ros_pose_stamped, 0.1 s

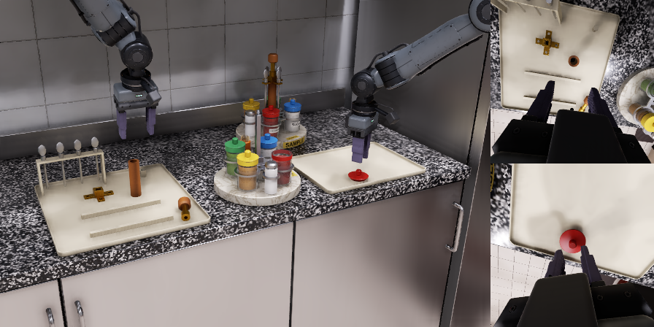R 131 -218 914, 0 0 -100, 50 -86 0, 30. L 252 374 1041, 21 0 -98, 0 -100 0, 59. Base. Camera -1056 720 1522, 83 -41 -39, -44 -90 1
right_pose: {position: {x: 0.1310, y: -0.2175, z: 0.9141}, orientation: {x: -0.965, y: -0.261, z: -0.001, w: 0.002}}
right_gripper: {position: 0.0295}
left_pose: {position: {x: 0.2516, y: 0.3744, z: 1.0410}, orientation: {x: 0.995, y: -0.001, z: 0.104, w: 0.001}}
left_gripper: {position: 0.0586}
base: {forward: 0.0000, left: 0.0000, turn_left: 0.000}

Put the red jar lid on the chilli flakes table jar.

right_pose: {position: {x: 0.1311, y: -0.2189, z: 0.9051}, orientation: {x: -0.965, y: -0.260, z: 0.000, w: 0.001}}
left_pose: {position: {x: 0.2520, y: 0.3750, z: 1.0412}, orientation: {x: 0.995, y: -0.001, z: 0.104, w: 0.000}}
base: {forward: -0.0001, left: 0.0000, turn_left: 0.000}
